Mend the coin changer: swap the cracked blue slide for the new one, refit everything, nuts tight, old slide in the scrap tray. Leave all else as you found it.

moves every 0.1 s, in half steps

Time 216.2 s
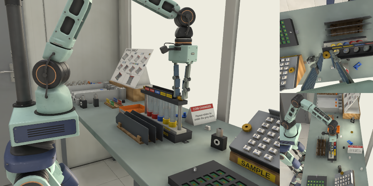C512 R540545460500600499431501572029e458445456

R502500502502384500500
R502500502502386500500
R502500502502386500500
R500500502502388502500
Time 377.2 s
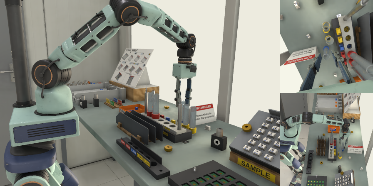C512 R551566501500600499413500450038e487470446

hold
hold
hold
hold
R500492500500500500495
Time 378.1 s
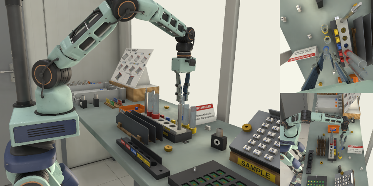C512 R549558499501600499413500450024e484466446

R453448479
R447448474e447454474
R451456477e453462477
R457472481e456470485
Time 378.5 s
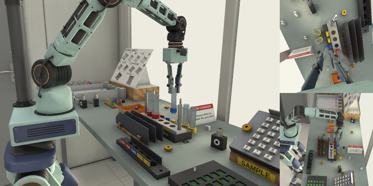C512 R538548494501600500413501450024e473456441

R455486481e458472487
R453496479e458474487
R451502477e454474489
R455512479e460480491
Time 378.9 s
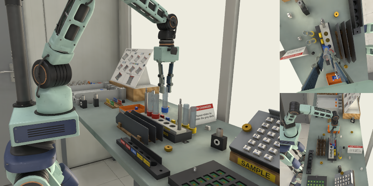C512 R527547490501600500413501450024e463450438

R468522485e480490493
R486526494
R496520498
R498512500
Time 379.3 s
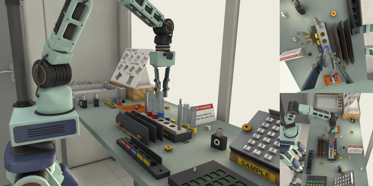C512 R524552488500600500413500450024e461449437

hold
hold
hold
R502504500
R502510500
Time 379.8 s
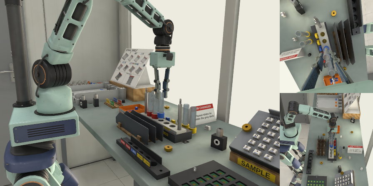C512 R524553488500600499413500450024e461449437

R500520500
R500524500
R500516502
hold
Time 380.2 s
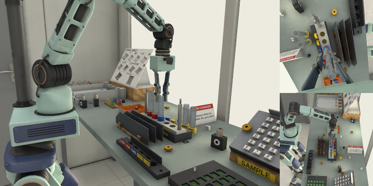C512 R524557488500600499413500450024e463451437

R500502500
hold
R500502500500502500520
hold
hold
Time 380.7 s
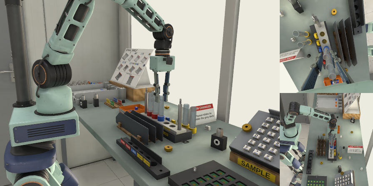C512 R524557488500600499413500451034e463450437

hold
R500498498
R500486498
R500470500
